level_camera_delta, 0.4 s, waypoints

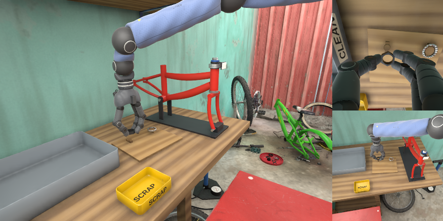R -162 318 722, 0 100 1, 70 -1 72, 23, tips 0 -24 176, 15 22 177, -15 20 177. Base. Camera 1169, -1 32 95, 100 4 0

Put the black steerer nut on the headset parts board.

R483527506500500500485t500519493i500485495m500488496 B500500500
